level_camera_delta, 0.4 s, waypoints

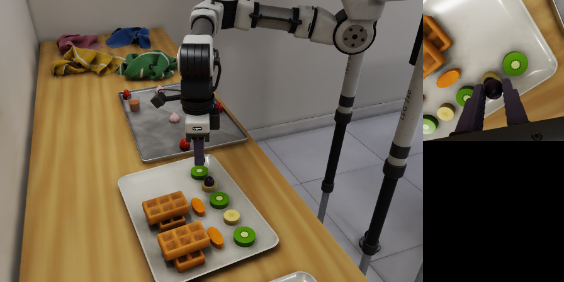R -35 493 691, -1 100 1, -1 -1 100, 23. Base. Camera 583, -1 55 84, 100 2 0

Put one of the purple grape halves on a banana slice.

R551521416500500500499 B500500500
